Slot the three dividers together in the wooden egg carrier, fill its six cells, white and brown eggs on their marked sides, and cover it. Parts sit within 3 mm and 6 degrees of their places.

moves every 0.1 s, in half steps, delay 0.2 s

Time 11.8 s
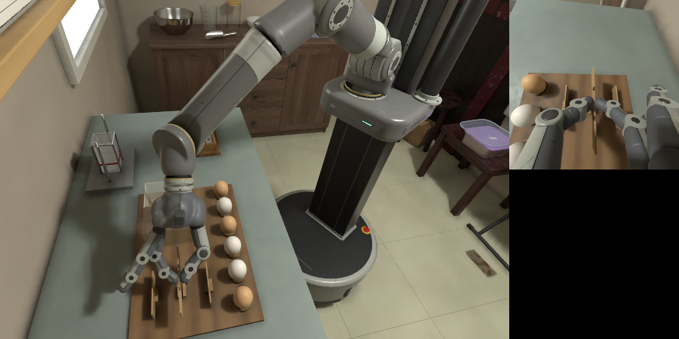C542 R471645331505576435402493483000t500488675i530602674m500510677r470602674e535530413

R499452510
R496454530
R494460556e508462525
R490470581
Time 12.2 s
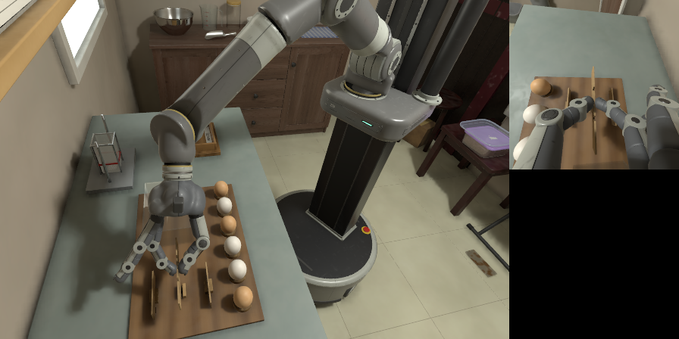C542 R471635335505576435402492483000t500488675i530602674m500510677r470602674e537524416

R489480597
R486490607
R486496607
R488500607
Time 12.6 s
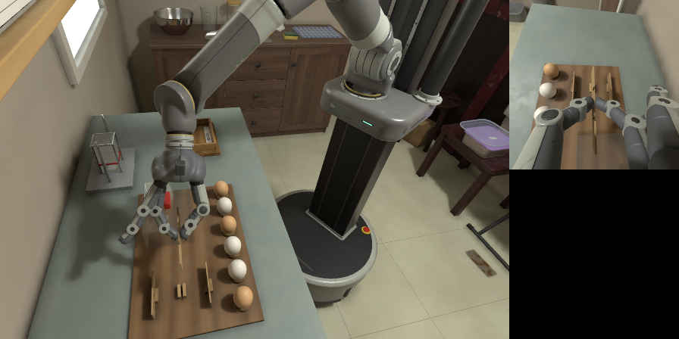C542 R468630355505576435402492484000t500488675i530602674m500510677r470602674e537515426

R488502607
R488504607
R490504608
R490506608500498500500e485494539
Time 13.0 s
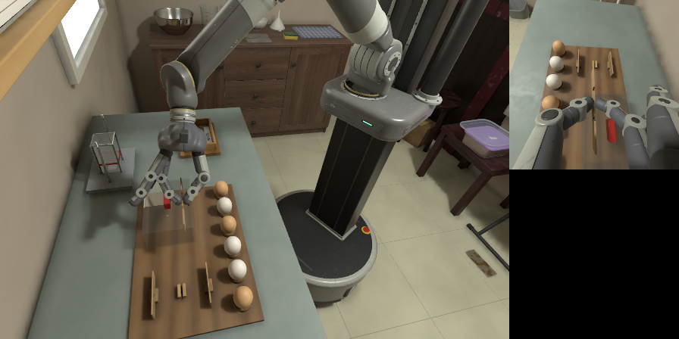C542 R466631379505576435402492484000t500488675i530602674m500510677r470602674e534511437

R490506608
R490508606
R490508608
R490508608
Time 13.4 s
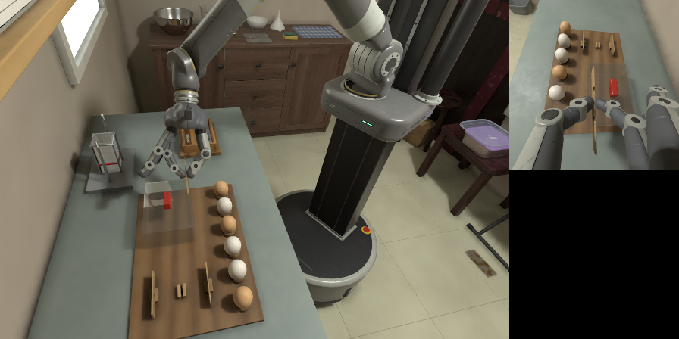C542 R464632403505576435402492483000t500488675i530602674m500510677r470602674e530510446

R490510606
R492510606
R492510606
R492510608
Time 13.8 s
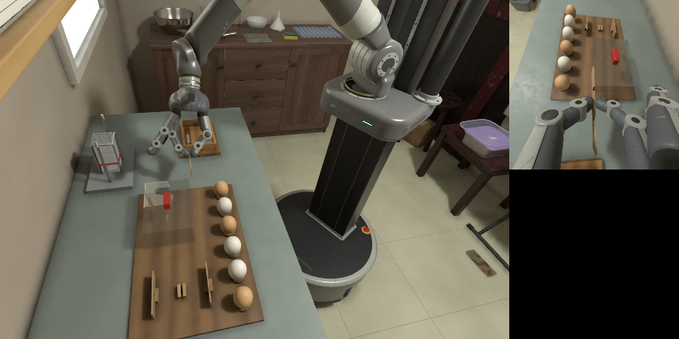C542 R462634426505576435402492483000t500488675i530602674m500510677r470602674e526511457

R492512608
R492512608e479518544
R492514606500500502500e479520544
R492516602
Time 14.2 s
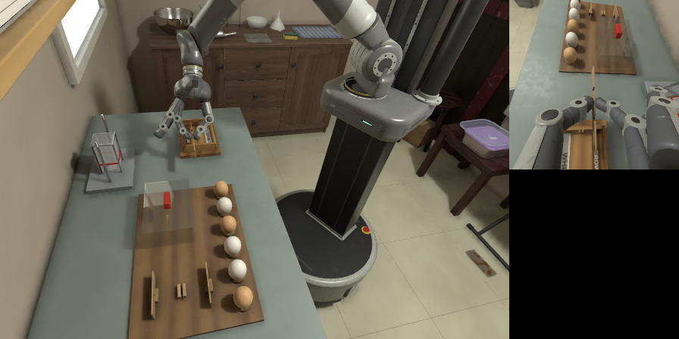C542 R460636450505576435402492483000t500488675i530602674m500510677r470602674e521514468

R492516600
R496520584
R497522560
R500522532502500500500
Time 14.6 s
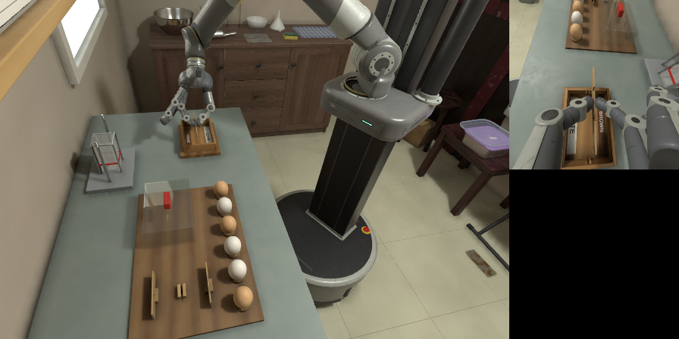C542 R459640472505576435402491483000t500488675i530602674m500510677r470602674e517519479

R499522512
R500516502
R500510500
R500506500
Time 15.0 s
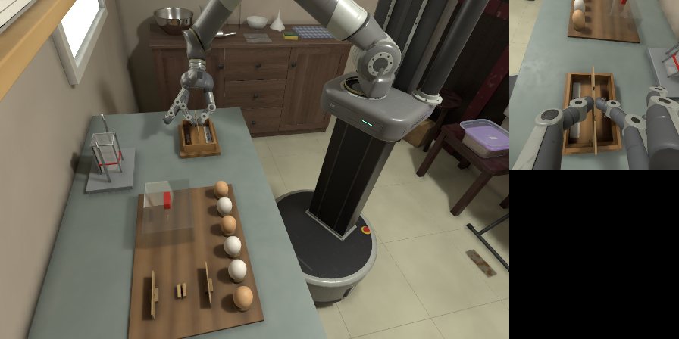C542 R459645476505576435402491482000t500488675i530602674m500510677r470602674e514523482

R500504500
hold
hold
hold
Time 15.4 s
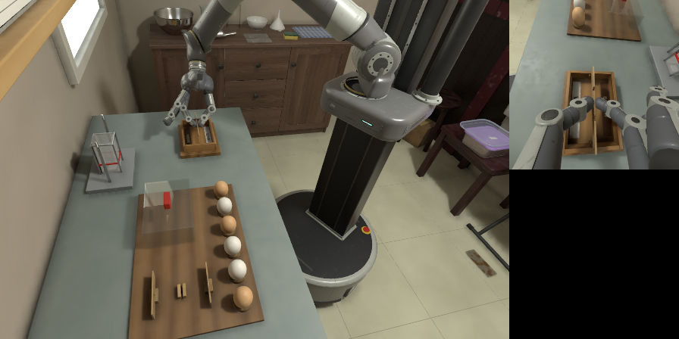C542 R459646476504576435402491483000t500488675i530602674m500510677r470602674e514523482

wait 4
R502502498
R502504498
R502506500
R500506500
R500504500
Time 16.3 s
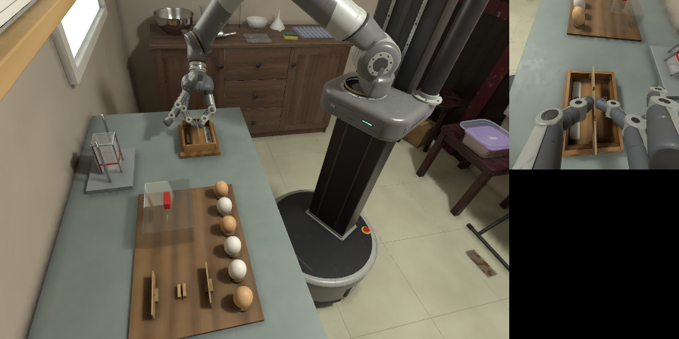C542 R459646476505576436402491482000t500488675i530602674m500510677r470602674e514524482

R500504500
R500506500
R500506500
R500506500
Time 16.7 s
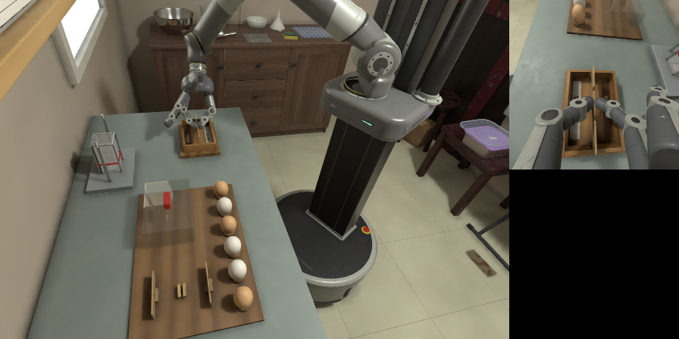C542 R459648476505576435402491483000t500488675i530602674m500510677r470602674e513524482

R500504500
R500504500
hold
hold
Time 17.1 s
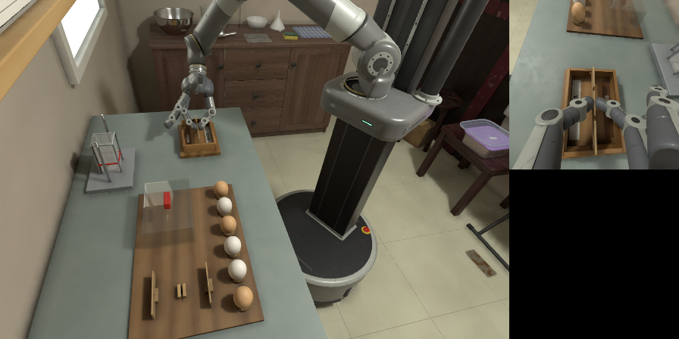C542 R459649476504576435402491483000t500488675i530602674m500510677r470602674e513525482

hold
R500506498
R500514498
R500518500
R500518500
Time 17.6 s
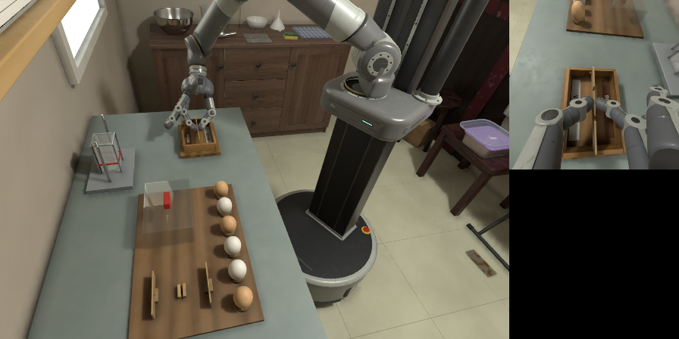C542 R459650476505576435402491482000t500488675i530602674m500510677r470602674e512526482

R500514500
R500510500t500505498i500505497m500492497r500505497
R500506500t500502499i500502499m500497499r500502499
R502504500t500499500i500501500m500501500r500501500
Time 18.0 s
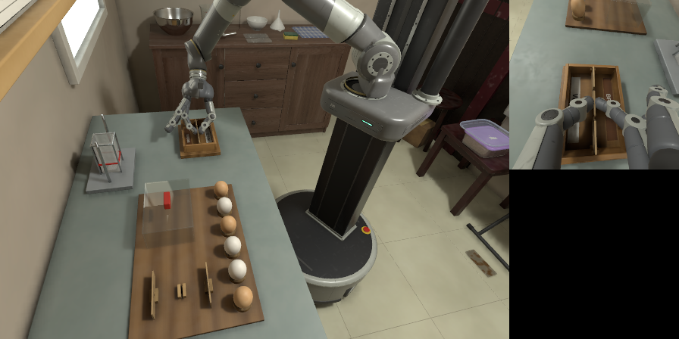C542 R459654476505576435402491482000t500488675i530602674m500510677r470602674e511528483

Rt500498500i500499501m500502500r500499501
Rt500496500m500503500
Rt500495500m500504500
Rt500493500i500509494m500506500r500509494
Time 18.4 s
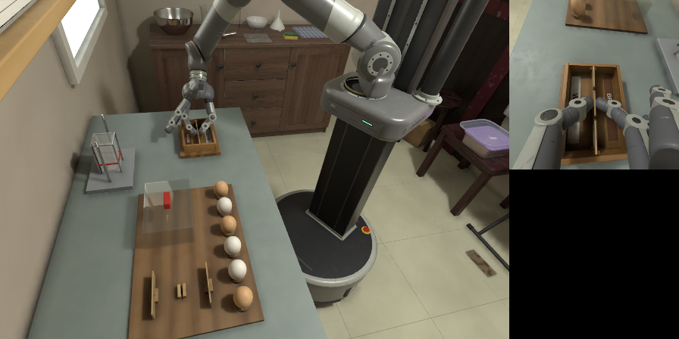C542 R459654476504576435402491483002t500486675i530603674m500512678r470603674e511528483

Ri500512492r500512492
Ri500518487r500518487
Ri500512491r500512491
hold
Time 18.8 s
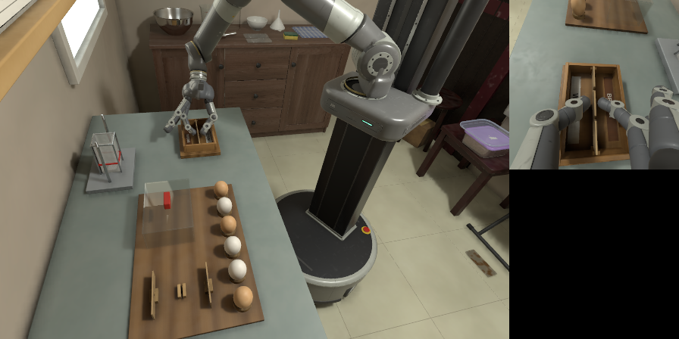C542 R459654476504576435402491483014t500480675i530610669m500518678r470610669e511528483

hold
Ri500505496r500505496
hold
R500494500i500505496r500505496
R500484500i500505496r500505496
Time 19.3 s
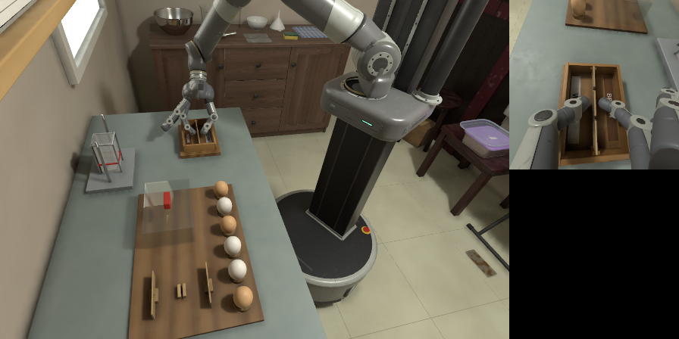C542 R459654476504576435402491483015t500480675i530616665m500518678r470616665e511528483

R500470494i500505496r500505496
R501458484i500505495r500505495
R499456462i500504496r500504496e518468469
R499460434i500504496r500504496e519470455
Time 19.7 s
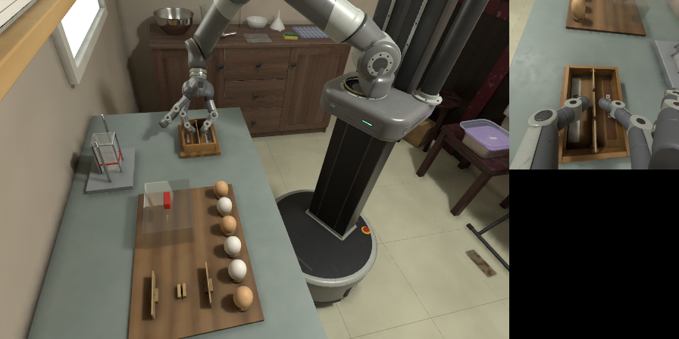C542 R459649475504576435402491483015t500480675i530621661m500518678r470621660e513524481

R497466409e520470449
R498472400e520472447
R498476396e520478447
R500482394e520484447
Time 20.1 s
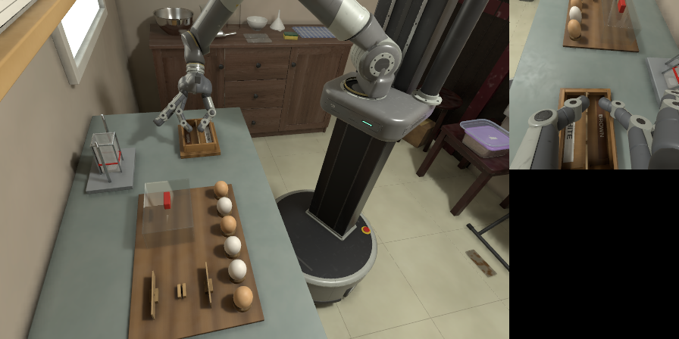C542 R459641459504576436402491483015t500480675i530621661m500518678r470621661e518517471

R498484392
R498486392
R498486394
R498486394
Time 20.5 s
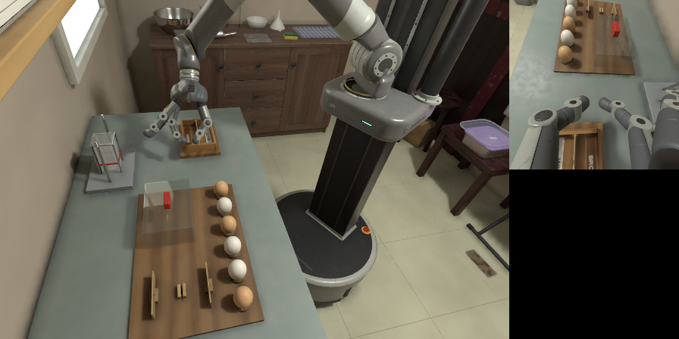C542 R458637436505576436402491482015t500480675i530621661m500518678r470621660e522514459

R498488394
R498490394
R498492392
R496492391498502500500
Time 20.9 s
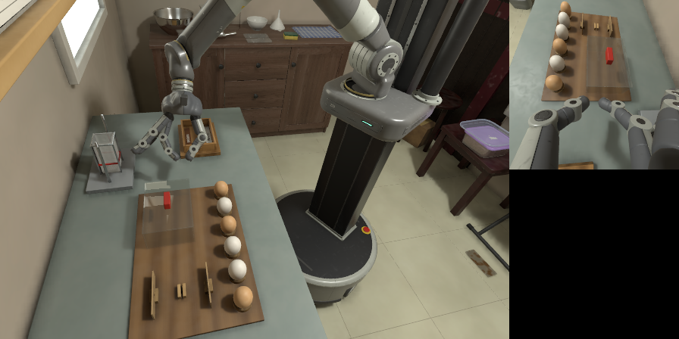C542 R457634412505576436402491482015t500480675i530621661m500518678r470621660e526514449

R498492394
R498492394500500500500e514514447
R498492392
R498496392
